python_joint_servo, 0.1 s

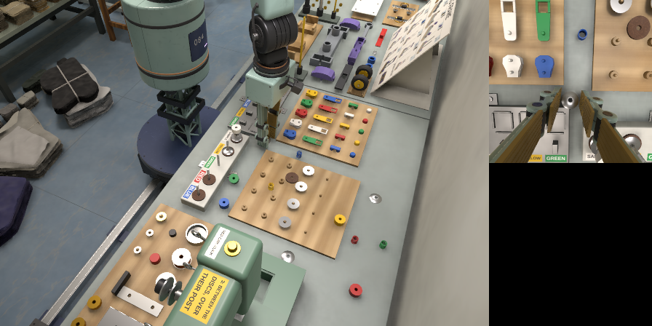R joints 33 46 125 1 9 -26, 550 -332 805, 0 0 -100, -13 -99 0, 36. Torso joints 149. Base. Camera 817 -1062 1590, -27 59 -76, 91 42 0
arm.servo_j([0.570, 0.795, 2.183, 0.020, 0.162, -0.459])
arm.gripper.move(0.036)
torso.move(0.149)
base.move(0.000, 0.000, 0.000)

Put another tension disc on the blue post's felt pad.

arm.servo_j([0.570, 0.795, 2.183, 0.022, 0.161, -0.460])
arm.gripper.move(0.025)
